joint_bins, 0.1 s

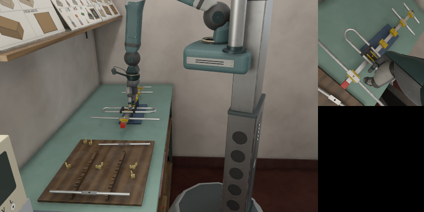R joints -19 54 119 6 84, 420 161 125, -23 55 -80, 34 -72 -60, 8, tips 15 30 124, 15 64 125, 6 43 74. Torso joints 792. Base. Camera -258 1147 623, 43 -82 -39, -89 -46 -3

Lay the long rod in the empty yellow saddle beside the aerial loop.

114 129 126 129 140 19 128 128 128 128 128 128 128 128 128 128 128 128 128
